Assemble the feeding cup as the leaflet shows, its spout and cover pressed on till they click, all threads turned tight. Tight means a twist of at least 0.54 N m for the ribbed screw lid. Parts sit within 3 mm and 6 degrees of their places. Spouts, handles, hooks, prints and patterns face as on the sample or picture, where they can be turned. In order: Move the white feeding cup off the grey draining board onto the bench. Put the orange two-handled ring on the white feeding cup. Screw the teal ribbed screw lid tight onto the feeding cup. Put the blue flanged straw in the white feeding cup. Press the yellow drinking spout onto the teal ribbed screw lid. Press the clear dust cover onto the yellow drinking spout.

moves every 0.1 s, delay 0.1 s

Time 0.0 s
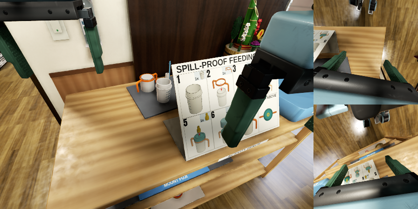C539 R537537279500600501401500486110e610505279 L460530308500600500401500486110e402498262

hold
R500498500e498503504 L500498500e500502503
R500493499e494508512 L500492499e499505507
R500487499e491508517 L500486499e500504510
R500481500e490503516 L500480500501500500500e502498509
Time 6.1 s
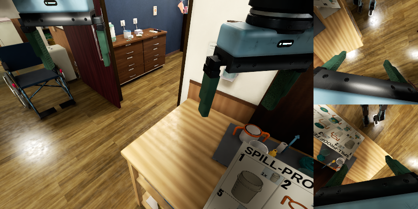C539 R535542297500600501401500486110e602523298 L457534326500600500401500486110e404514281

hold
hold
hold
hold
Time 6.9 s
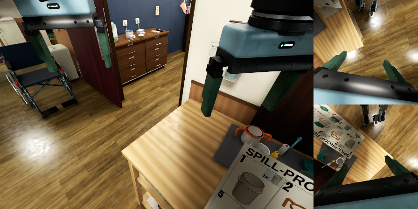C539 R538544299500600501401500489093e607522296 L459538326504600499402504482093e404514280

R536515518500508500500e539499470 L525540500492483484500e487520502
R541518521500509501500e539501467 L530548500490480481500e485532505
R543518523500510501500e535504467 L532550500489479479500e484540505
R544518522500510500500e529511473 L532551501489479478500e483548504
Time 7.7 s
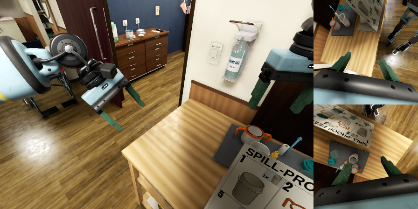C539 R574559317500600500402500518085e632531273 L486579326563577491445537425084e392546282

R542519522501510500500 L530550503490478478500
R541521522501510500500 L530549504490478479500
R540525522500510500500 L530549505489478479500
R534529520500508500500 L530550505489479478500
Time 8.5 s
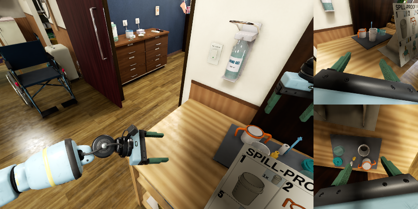C539 R602581332499600499407500536085e638540266 L509619330592530524519520404084e396587272

R507520506 L523543506492481482500
R503509503 L515532504494486487500e538547464
L509521502496491492500
R499500500 L504510503498495496500
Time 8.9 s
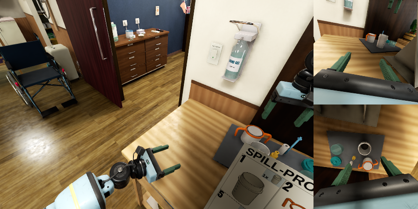C539 R605589335500600500407500537085e638543266 L518636332589512545545501411084e414615255

hold
hold
hold
R500506500
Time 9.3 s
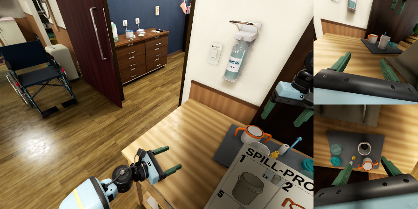C539 R605589335500600500407500537085e638543266 L519637332588511546546500411084e416616254

R501515500
R501527500
R501538499
R502544499e501506499
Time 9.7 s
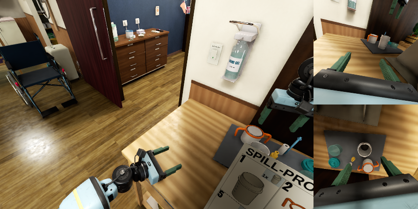C539 R605600335500600500407500537085e638545266 L519637332588511546546500411084e416616254

R502546500
R501544500
R501541500
R501531500500501500500
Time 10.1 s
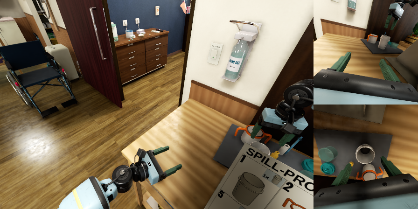C539 R606619334500600500407500536085e638548266 L519637332588511546546500411084e415616254

R501520500
R501509500
hold
hold
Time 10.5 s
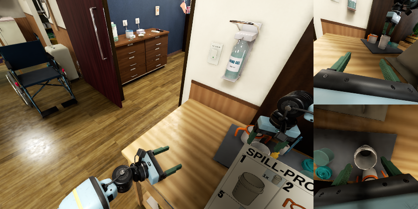C539 R606625334500600500407500537085e638550267 L519637332588511546546500411084e415616254

R500507499500500500497
R499515498500500500497
R499518499
R500516500
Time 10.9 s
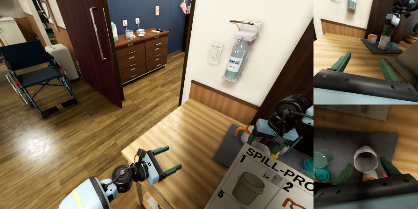C539 R606630334500600500407500537082e637551268 L519637331588511546546500411084e415616254

R500510500
R500504500500500500497
hold
R500500500500500500497
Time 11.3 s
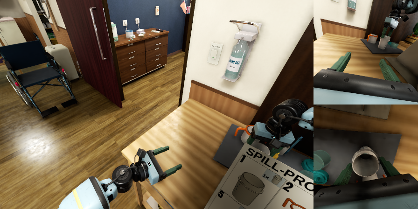C539 R606632334500600500407500537079e637552268 L519637332588511546546500411084e415616254

hold
R500500500500500500497
hold
R500500500500500500497
